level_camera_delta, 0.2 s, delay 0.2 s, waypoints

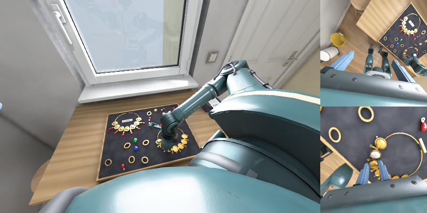R 36 546 264, -1 100 1, 21 -1 98, 27. L -344 127 100, 0 100 0, 77 0 64, 110. Base. Head -39 44. Camera 1404, 0 69 72, 100 0 0

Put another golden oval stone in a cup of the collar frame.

R514502499500501499494 L499500500 B500500500 E501500
